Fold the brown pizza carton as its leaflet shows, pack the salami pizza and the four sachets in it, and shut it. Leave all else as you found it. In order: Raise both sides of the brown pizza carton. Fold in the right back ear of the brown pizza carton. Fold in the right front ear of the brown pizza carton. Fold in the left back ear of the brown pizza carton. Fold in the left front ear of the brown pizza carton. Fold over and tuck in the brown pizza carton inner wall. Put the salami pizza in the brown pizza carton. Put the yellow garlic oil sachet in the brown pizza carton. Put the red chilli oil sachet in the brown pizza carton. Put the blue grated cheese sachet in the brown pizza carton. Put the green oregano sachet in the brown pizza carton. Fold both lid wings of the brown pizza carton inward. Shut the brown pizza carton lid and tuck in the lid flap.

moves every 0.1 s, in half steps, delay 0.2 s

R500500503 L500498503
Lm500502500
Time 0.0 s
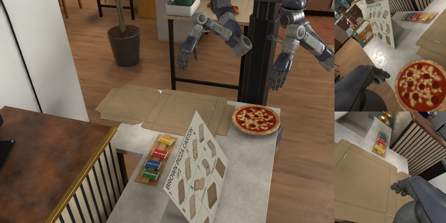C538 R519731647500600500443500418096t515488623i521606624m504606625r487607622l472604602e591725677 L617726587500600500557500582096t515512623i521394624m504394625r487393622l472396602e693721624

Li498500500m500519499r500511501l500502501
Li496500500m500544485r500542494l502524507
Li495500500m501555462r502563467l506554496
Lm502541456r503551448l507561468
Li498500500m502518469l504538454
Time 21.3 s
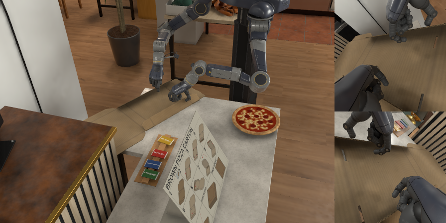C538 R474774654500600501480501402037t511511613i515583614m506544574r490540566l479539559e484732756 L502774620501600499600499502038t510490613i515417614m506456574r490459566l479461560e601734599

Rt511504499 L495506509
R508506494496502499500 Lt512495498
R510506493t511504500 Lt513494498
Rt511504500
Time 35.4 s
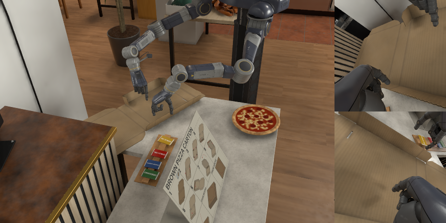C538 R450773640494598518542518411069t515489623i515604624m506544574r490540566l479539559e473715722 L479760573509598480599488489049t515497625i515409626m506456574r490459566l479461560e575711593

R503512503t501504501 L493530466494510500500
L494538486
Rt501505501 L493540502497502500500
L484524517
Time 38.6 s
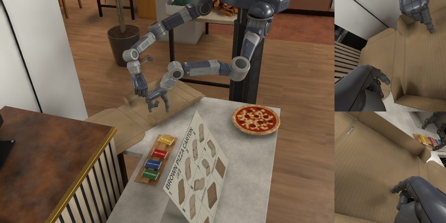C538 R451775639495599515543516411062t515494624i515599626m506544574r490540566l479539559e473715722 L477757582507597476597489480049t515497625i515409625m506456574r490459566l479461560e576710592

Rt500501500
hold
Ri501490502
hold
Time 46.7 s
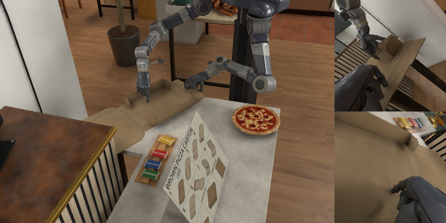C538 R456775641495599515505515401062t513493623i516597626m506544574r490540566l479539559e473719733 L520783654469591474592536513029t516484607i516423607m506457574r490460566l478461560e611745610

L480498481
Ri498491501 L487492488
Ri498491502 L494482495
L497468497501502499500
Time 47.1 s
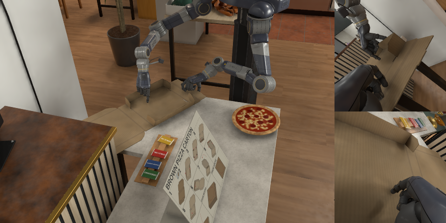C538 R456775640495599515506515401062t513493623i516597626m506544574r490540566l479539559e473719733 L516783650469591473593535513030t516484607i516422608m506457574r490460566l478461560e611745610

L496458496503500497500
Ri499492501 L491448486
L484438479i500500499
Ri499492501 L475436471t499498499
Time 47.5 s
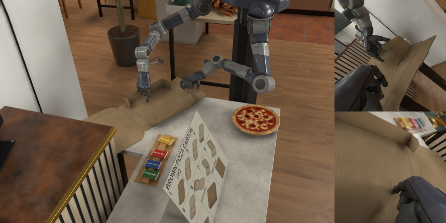C538 R456775640495599515506516401062t512493623i515597626m506544574r490540566l479539559e473719733 L515776649470592475593534514031t516485607i516422608m506457574r490460566l478461560e610745609

Ri499492501 L469438466
L463448460501500499500e470486483
Ri500492501 L462458459503500497500
Ri501492502 L462470459504500496500
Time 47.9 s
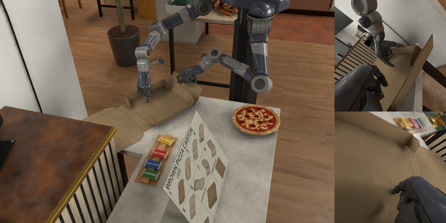C538 R457775640495599515505515401062t515493623i514597626m506544574r490540566l479539559e473719733 L509763642471592475593534514030t516484607i516422607m506457574r490460566l478461560e605744607

L462482459505500494500
L465494464507500493500
L469502471508500491500
Ri501492501 L474510475508500488500
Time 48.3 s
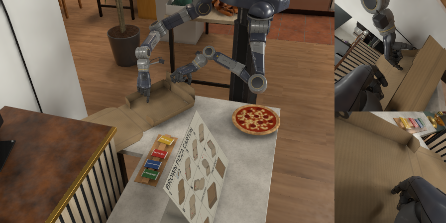C538 R457775640495599515505515401062t516494623i514597626m506544574r490540566l479539559e473719733 L501758634475594478595529515030t516484607i516422607m506457574r490460566l478461560e599739603

Ri501493501 L475516477510500487500e477476484
L480522481512500487500t498499499
L484526485512500487500
Ri502492502 L490530490511500488500
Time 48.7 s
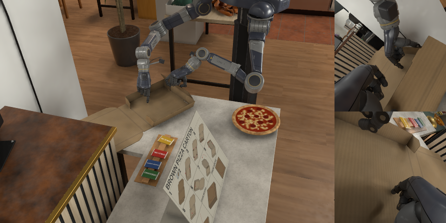C538 R457775640494599515505515401062t517494623i514598626m506544574r490540566l479539559e473719733 L496760629483598486597519517030t517484607i516422607m506457574r490460566l478461560e594735600

L496530493510500490500
L500522497
L503514500
Lt500502500
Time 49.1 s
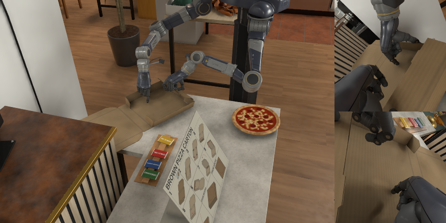C538 R457775640494599515504515401062t517494623i515598626m506544574r490540566l479539559e473719733 L494764628491599493598510518027t515482606i516422607m506457574r490460566l478461560e592734600

Lt500503501
Ri502493501
Lt500504501
hold
Lt501504501
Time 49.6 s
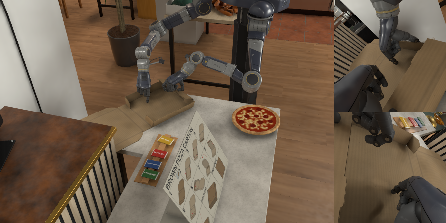C538 R456775640494599515504515401062t517494623i515598626m506544574r490540566l479539559e473719733 L494764628491599493598510518028t515482606i516422607m506457574r490460566l478461560e592734600

Ri502492502 Lt501504501
hold
Ri502491502
Lt501503500
hold
Rt501502501
R502490510t498506502i500489500
R498452514t498505501i500489495 L503512500
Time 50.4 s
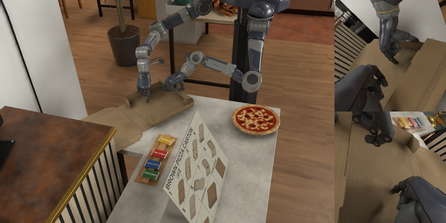C538 R456775640494599515504515401062t517493623i515598626m506544574r490540566l479539559e473719733 L494764628491599493598510518031t516485607i516422607m506457574r490460566l478461560e592734600

R496424516501502501500t498503500i499493492e483464515
R499420521497506503500t499499500i500492482e485466525 L506510500
R515438525490512502500t500511501i500490497e496488543 Lt500501500
R532460527480518503500t501532499i502481499m500500497r500501498l500501498 L506510500499500499500
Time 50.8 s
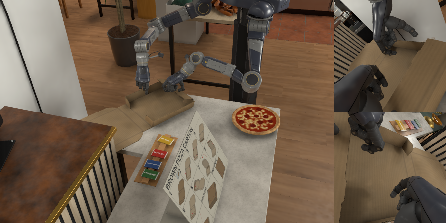C538 R456762644494599516502516401050t515498624i515582617m506544574r490540566l479539559e471713737 L494764628492599494598509518031t516485607i516422607m506457574r490460566l478461560e592734600

R550482531473524505500t500505499i500499495m501500500r500501500l500500501
R568498533468530508500t501499493i500505493m500500501r500500501l500500501 Lt499501500
R577508534463532507500t501497485i499510493
R579510533461532507500t501512487i500499500m499500500r500500499l501500500
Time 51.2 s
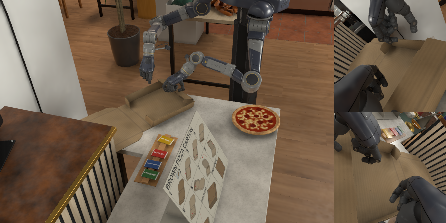C538 R466757650491600498484497401033t516511624i516575610m506544574r490540566l478539559e476722753 L494765628492599493598509518030t516485607i516422607m506457574r490460566l478461560e592734600

R576512530463532507500t500520496i502484494m500500497r500500497l501500498e619602560 Lt499501500
R572514529466532507500t499497499i500500499m501500500r500501500l501500500e639594548
R561518519472526507500t499494496m500500501r500500501
R548528501482516505500t500491494m500500502l500500501 L506508497t499500499
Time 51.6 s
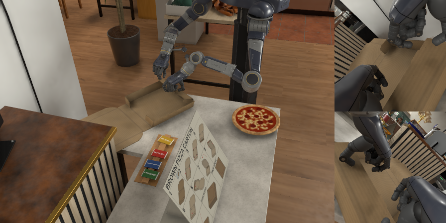C538 R482760656483595473462468413016t516525614i517568606m506544572r490540564l479539558e502743768 L494765628492599493598509518030t516484607i516422607m506457574r490460566l478461560e592734600

R531538491493508502500t500498495
R514542485
R498534484499500501500t500500499 L510504493t499501500
R485520483497500503500 L521494484501500501500
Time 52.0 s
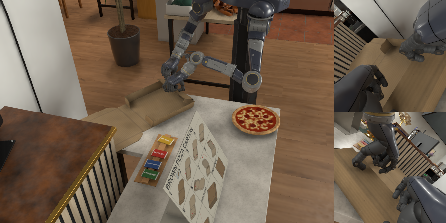C538 R489767655478592466455460420029t516516607i516578608m506544574r490540566l479539559e517750769 L494765627492599493598509518029t516484607i516422607m506457574r490460566l478461560e592734600

R484512488499500504500 L539490471503498503500
L560496457503496503500t501500500e573506495
L569506450504496504500e592508501
Ri500503502 L572508447506494503500
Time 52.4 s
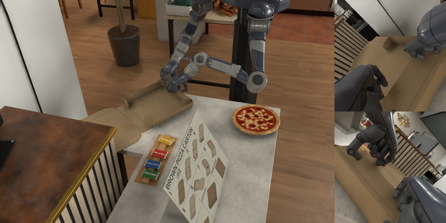C538 R486769652476590464457457421028t516516607i516576606m506544574r490540566l479539559e518751767 L502763621491599495598510520030t515484607i516422607m506457574r490460566l478461560e603735599

L572508447506494503500
Ri499503503 L571508448506496503500
Ri499503503 L560516457507496498500e571494515
L542530470510496493500e541490506
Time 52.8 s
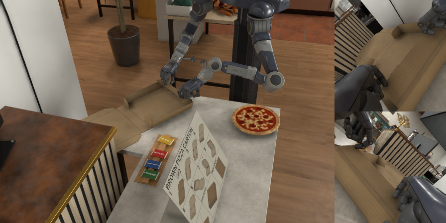C538 R486769652476590464457457421029t516516607i516577606m506544574r490540566l479539559e518751767 L517765610488599498596512524030t516484607i516422607m506457574r490460566l478461560e624737603

Ri499503503 L522530482508498491500
L510516493
Ri499503502
hold
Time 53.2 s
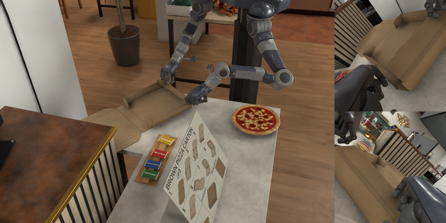C538 R486769652476590464457457421029t516516607i516577607m506544574r490540566l479539559e518751767 L524770605492600503596507526030t516484607i516422607m506457574r490460566l478461560e630736604

hold
Ri499503502 L495512506501500496500
L492524512504500493500
L486520517504500496500
L487514523503500497500i500500501
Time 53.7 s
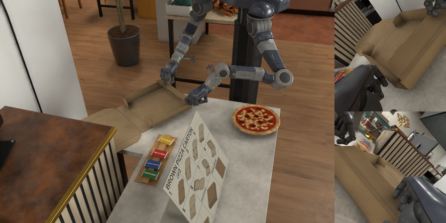C538 R486769652476590464457457421029t516516607i516578608m506544574r490540566l479539559e518751767 L523772606494600504596505526030t516484607i516422607m506457574r490460566l478461560e628736604

L489504517
R499508501503502497500
R497512500510502490500
R496516502516500483500i500501501
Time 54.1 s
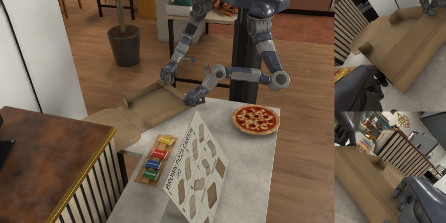C538 R486769652476590464457457421030t516516607i516579608m506544574r490540566l479539559e518751767 L521774609495600506596503527030t516484607i516422607m506457574r490460566l478461560e625738604

R496518502519500477500i500500501
R496522502520500475500 L500498503499502501500
R496524502522500477500 L506488497490502510500
R497522500521500478500i500500502 L508472491484502520500
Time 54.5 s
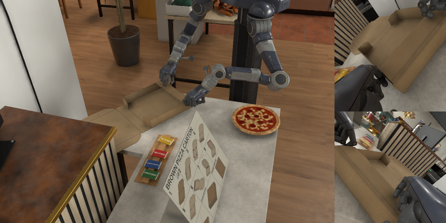C538 R486770652488595472451470418030t516516607i516579607m506544574r490540566l479539559e513752762 L521774609495600506596503527030t516484607i516422608m506457574r490460566l478461560e625738604

R499516501514500485500 L511452488481500526500
R500512503i500500503 L506444497480500528500
L487464526486500520500
Ri499499502 L468490555498502511500
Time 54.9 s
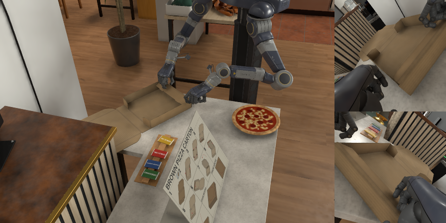C538 R486772651500598481449484416030t516516607i516579607m506544574r490540566l479539559e508751758 L522767607480598494595521525030t516484607i516422608m506457574r490460566l478461560e634740611

L457504566503502508500
L457508566503502508500
L465516555504502504500e462526522
L473522540507502496500e464516510
